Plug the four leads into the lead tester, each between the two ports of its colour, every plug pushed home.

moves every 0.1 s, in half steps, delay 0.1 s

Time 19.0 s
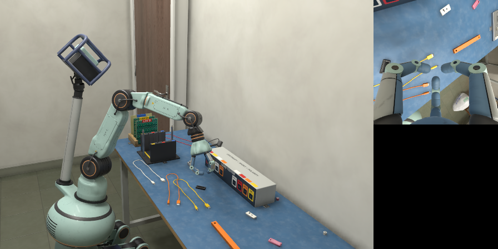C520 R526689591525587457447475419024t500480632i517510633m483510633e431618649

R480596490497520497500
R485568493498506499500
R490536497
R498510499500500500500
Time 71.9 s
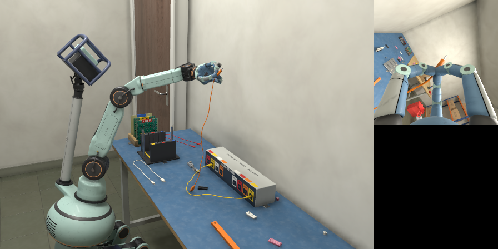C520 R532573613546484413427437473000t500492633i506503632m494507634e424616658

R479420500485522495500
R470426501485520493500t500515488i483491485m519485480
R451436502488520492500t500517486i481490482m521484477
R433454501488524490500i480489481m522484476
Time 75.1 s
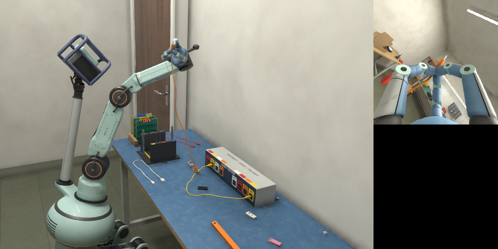C520 R487552610483466408418453533000t500492634i506503632m494507635e423615658

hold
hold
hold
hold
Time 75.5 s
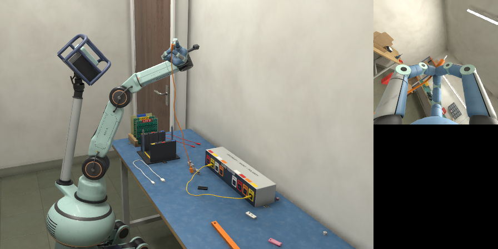C520 R487552610483466408418453533000t500492634i506503632m494507635e423615658

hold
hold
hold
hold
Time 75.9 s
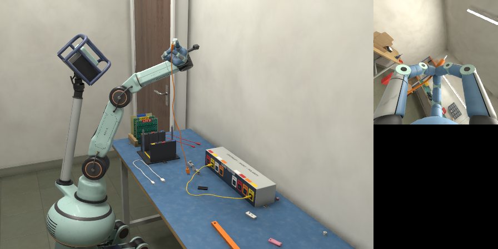C520 R487552610483466408418453533000t500492634i506503632m494507635e423615658

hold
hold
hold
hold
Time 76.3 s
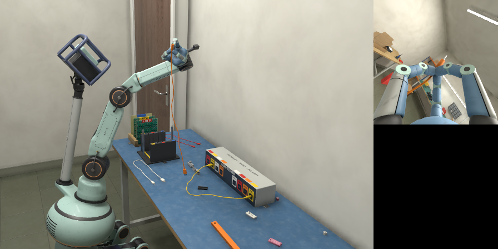C520 R487552610483466408418453533000t500492634i506503632m494507635e423615658

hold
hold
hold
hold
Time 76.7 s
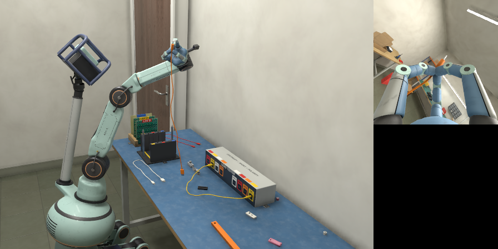C520 R487552610483466408418453533000t500492634i506503632m494507635e423615658

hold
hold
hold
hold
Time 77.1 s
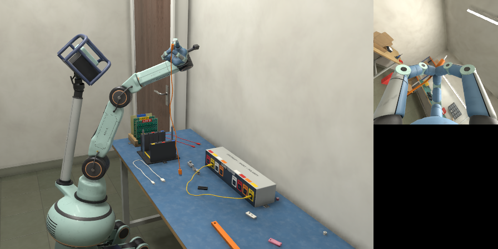C520 R487552610483466408418453533000t500492634i506503632m494507635e423615658

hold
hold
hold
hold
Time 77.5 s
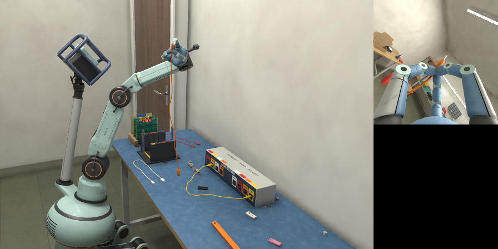C520 R487552610483466408418453533000t500492634i506503632m494507635e423615658

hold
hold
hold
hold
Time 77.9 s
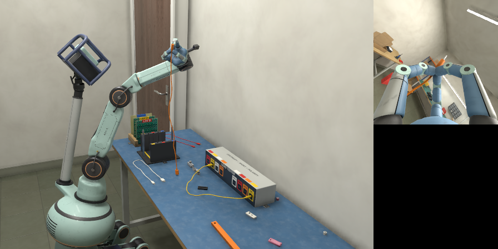C520 R487552610483466408418453533000t500492634i506503632m494507635e423615658

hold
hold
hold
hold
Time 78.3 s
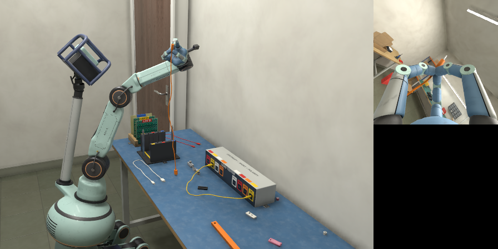C520 R487552610483466408418453533000t500492634i506503632m494507635e423615658

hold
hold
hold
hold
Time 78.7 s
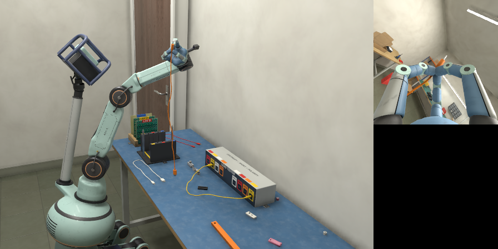C520 R487552610483466408418453533000t500492634i506503632m494507635e423615658

R499530504513494498500
R496562507526490495500
R494584506539484495500t500514489i484492486m517487482
R499598498545480495500t500516487i483491484m519486479
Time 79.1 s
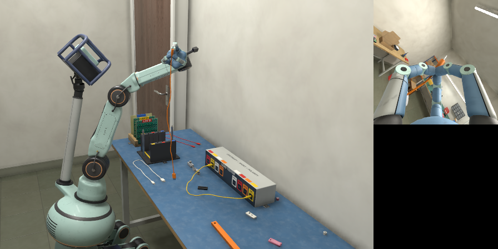C520 R486561611488478403416451522000t500492634i506503632m494507635e417614659

R509600476547478496500t500517486i481490482m521485477
R523592453546476499500t500518485i480489481m522484476
R533578433544474501500
R539568420539474501500
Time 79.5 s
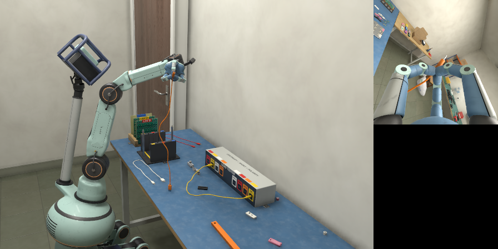C520 R490583604504512401414449490000t500492634i506503632m494507635e409611658

R542562417537470503500
R543564419534468506500
R542570423529466507500
R542578429527464508500
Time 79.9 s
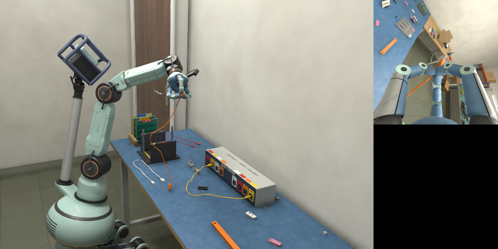C520 R500599587524538411422453459000t500492634i506503632m494507635e408611658

R539584441525462508500
R539590447522460509500
R537596453520458510500
R537600461519458512500
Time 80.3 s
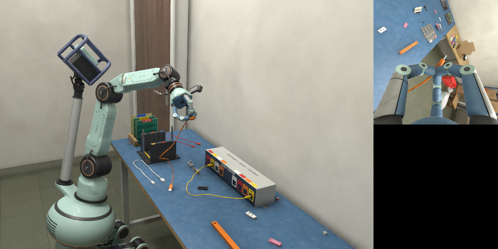C520 R510619575543555429440458431000t500492634i506503632m494507635e410611657

R540602470517458513500
R542602479513458512500
R545602491513456512500
R548600500510456514500
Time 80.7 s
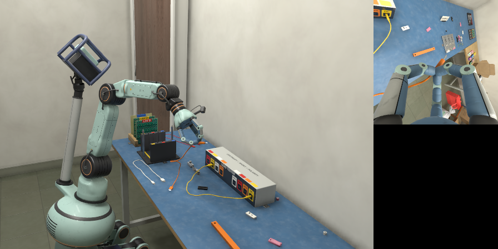C520 R519642570556567452470463412000t500492634i506503632m494507635e416612651

R551598511507454511500
R554598521507452511500
R554594529505454510500
R557592534504452507500
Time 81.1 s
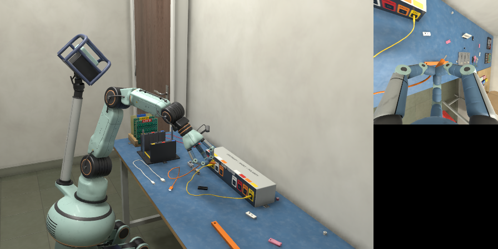C520 R531664574562575476505467406000t500492634i506503632m494507635e426615642

R557590538502450507500
R559588539500450506500
R561588541501450504500
R559586539501452504500
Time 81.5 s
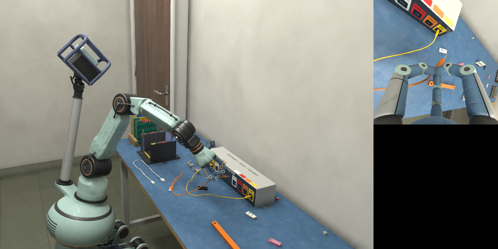C520 R544684583562579500540469414000t500492634i506503632m494507635e438622633

R560586535499460502500
R559584533500472500500
R549570525500486500500
R537550517
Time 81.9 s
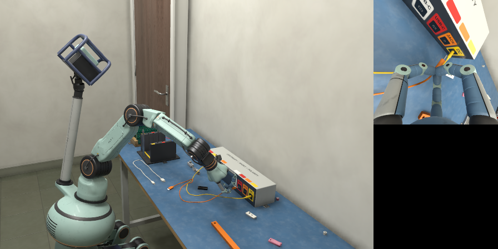C520 R556703592558580516562470427000t500492634i506503632m494507635e451632627

R518524510t500516487i482490483m520485478
R505506504t500513490i485492488m517487483
hold
R500500500
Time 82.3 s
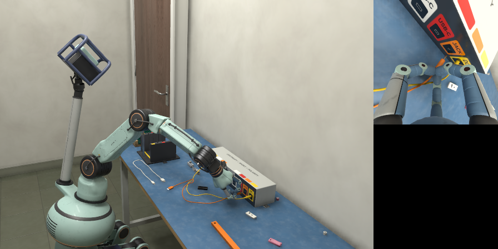C520 R560708594558580516562470428000t500492634i506503632m494507635e453634627

Ri485492487
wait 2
R505500504
R510500509
R511500512
R509502511502502501500
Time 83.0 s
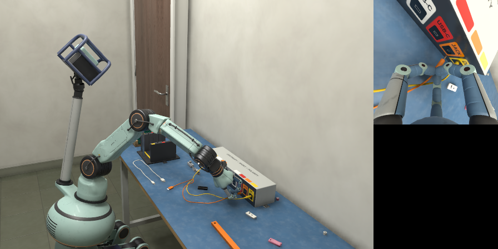C520 R561708595558580516562470428000t500492634i506503632m494507635e453635628

R508502507
R509500505
R509498505
R509500505
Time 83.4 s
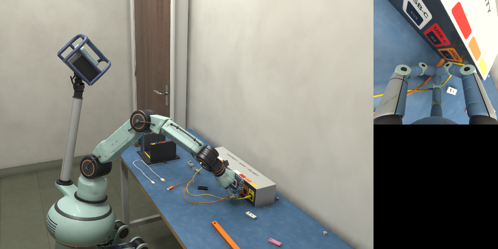C520 R563708597558580516562470427000t500492634i506503632m494507635e455636628

Rt500514489i484492486m518486482
Rt500516487i482491484m519485479
Rt500517486i481490482m521484477
Rt500518485i480489480m522484475
hold
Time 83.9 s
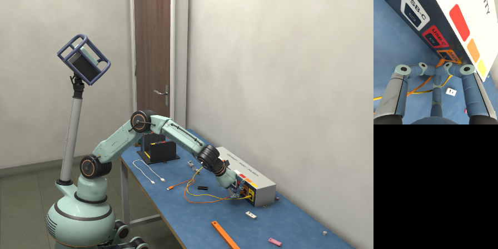C520 R564708597558580516562470427000t500492634i506503632m494507635e455636628

hold
R509500505t500521482i477487476m525482470
R513500506t500521481i476487474m526482468
R515500507
R514498508
R515500511
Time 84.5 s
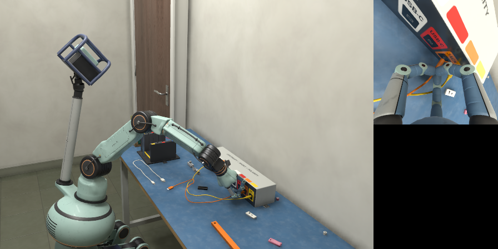C520 R565708597558580516562471427000t500492633i506503632m494507635e456637627

R519502512
R522502511
R522502511
R518500510
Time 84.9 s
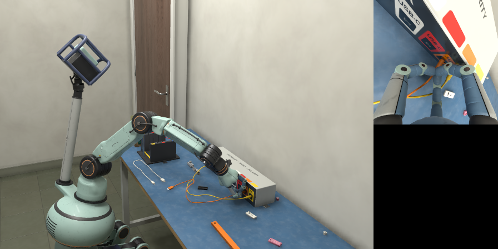C520 R566708598557580516562471427000t500492633i506503632m494507635e457638628

Rt500522481
hold
hold
hold
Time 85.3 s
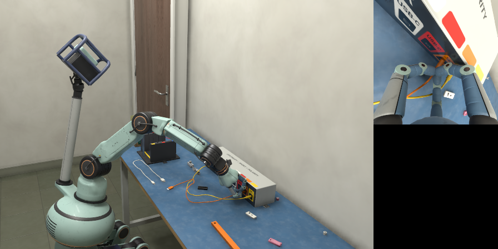C520 R566708598557580516562471427000t500492633i506503631m494507635e457638628

R513500506
R507500504
R502500501
R498500499
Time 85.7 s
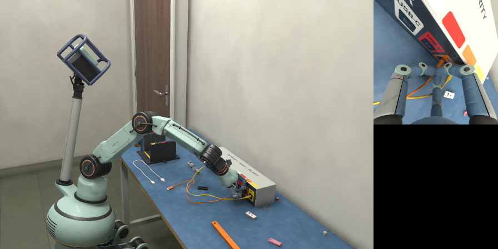C520 R566708598558580516561471427000t500492633i506503632m494507635e456637628

hold
Rt500520482i478487476m525482469
Rt500517486i481489482m521484476
Rt500516487i482490483m521484477
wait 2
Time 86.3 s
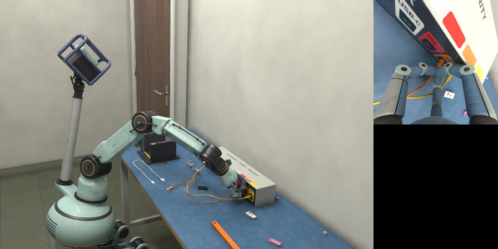C520 R566708598558580516562470427000t500493633i506503632m494507635e456637628

R499502498
R497502497
Rt500517486i481489482m522484476
Rt500519483i479488478m523482472
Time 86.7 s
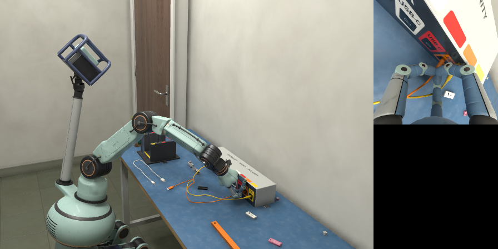C520 R566708598558580516562470427000t500493634i506503632m494507635e456637628

Rt500521482i477487475m525481469
Rt500522481i476486474m526481467
R500500500
Rt500522480i476486473
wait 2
Rt500520482i477487475m525482469
Rt500512488i485492485m516487480
Rt500499496i500500497m501496493
Rt500492499i507504500m493501497
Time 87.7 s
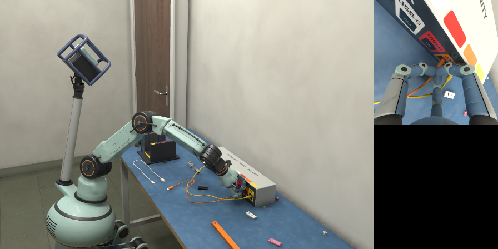C520 R566708598558580516561470427000t500492633i506503631m494507634e456637628

Rt500492500i508505502m492501498
Rm492501500
Ri503502501m496501500
R500500500m499500501
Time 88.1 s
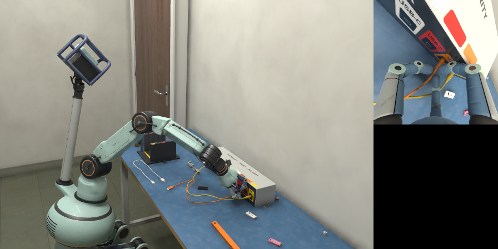C520 R566708598558580516561470427014t500485633i512507632m487508633e456637628

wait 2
Rt500501500i502501501
hold
R501500502
hold
Ri502501502
Ri503501502
hold
R502498501t500497500i506503501m497502500
R489484495t500495500i508504501m496502500
R471464485i509505502
R456442478498492506500i504502501
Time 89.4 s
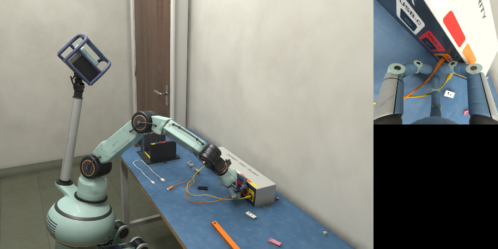C520 R564706597558580517562470427022t500481633i517510633m484509633e453634628

R449424474497482511500i499500500
R451428483492464519500i498499499
R453444496488446526500i498499499
R454466507484436526500
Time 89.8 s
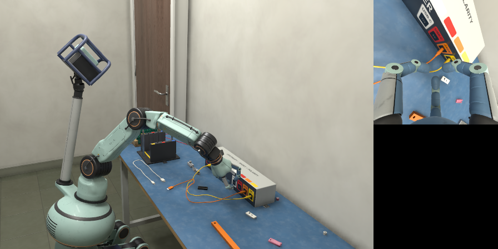C520 R553691593546586523578474442025t500480633i518511633m483510633e452634623

R454480515483434522500
R456486522484432518500
R457490525483430514500
R459494525484430512500
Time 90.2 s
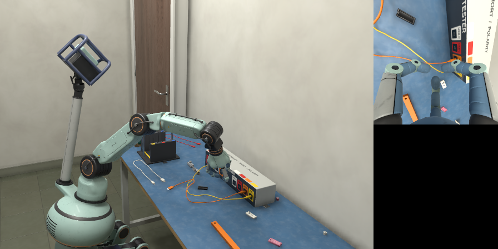C520 R543687597519594527598483490025t500480633i518511633m483510633e455638622

R461494526485430508500
R463496526488430505500
R461496526489428503500
R461498524491428502500
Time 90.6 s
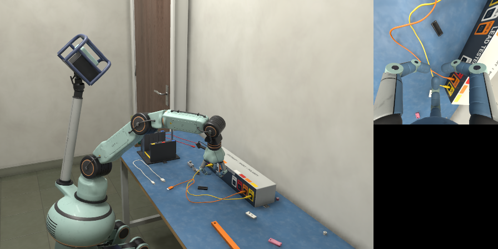C520 R533685602502598522589489543025t500480633i518511633m483510633e454636626

R463498526494428500500
R463498526498430499500
R463498524500430500500
R463500524501428502500
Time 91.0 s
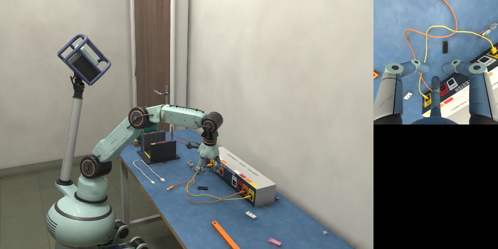C520 R525685607492598516554491584025t500480633i518511633m483510633e450631633

R463502524503428505500
R465502527506430506500
R463502526506430508500
R461504526505430512500
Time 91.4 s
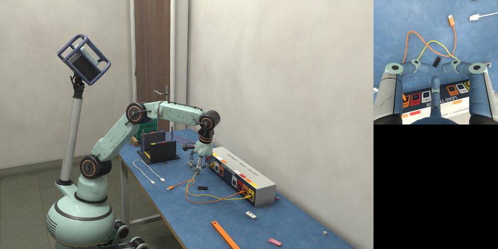C520 R516685613481598512503489599025t500480633i518511633m483510633e447628638

R462506528504432514500
R462510530504432516500
R457512531502432520500
R457520533498432520500
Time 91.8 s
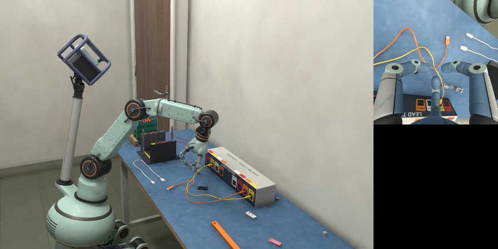C520 R507687619467594500453484587025t500480633i518511633m483510633e444625644

R457530533496434522500
R460546530494442521500
R465566527492452519500
R473568521494470513500
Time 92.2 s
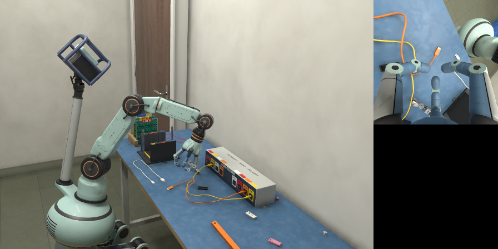C520 R497695624457588478422476558025t500480633i518511633m483510633e440623652

R479558513
R490536505
hold
R500502500
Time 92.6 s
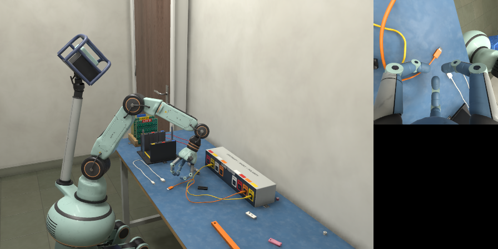C520 R493706627456586473418474551025t500480633i518511633m483510633e440623654

hold
hold
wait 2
R489520488
R477538478
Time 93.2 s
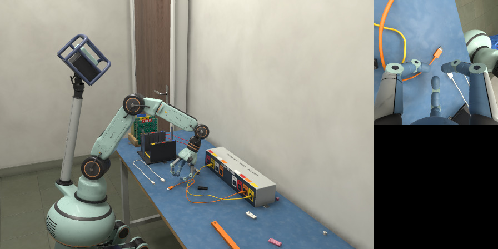C520 R493706626456586473418474551025t500480633i518511633m483510633e440623654

R473540477
R477532485
R486524492
R495520496
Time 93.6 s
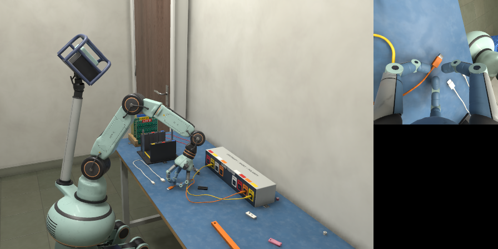C520 R488715622456586473418474551025t500480633i518511633m483510633e439623653

R500516500
R502512501
R500510500502500501500
R499510502
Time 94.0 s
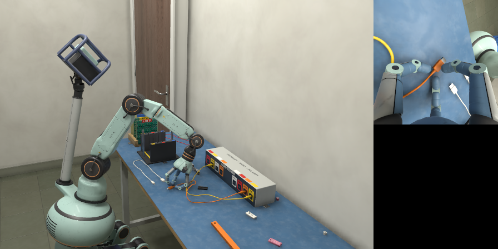C520 R488717622457586473418475551023t500481632i518511633m484510632e440623653

hold
hold
Rt500504501i496497500m503497500
hold
Ri495497500m503497501
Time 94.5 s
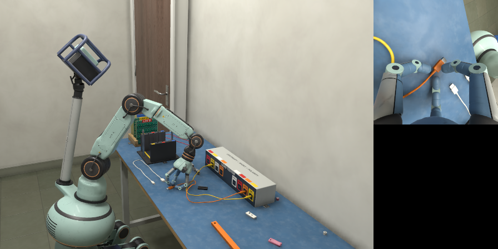C520 R488717622457586473418476552020t500483632i516509633m485510632e440623653

R498508501t500504501i495497500m503497501
Ri495497499m504497500
Rt500504501i495497500m504497500
Rt500504500i495497500m504497500
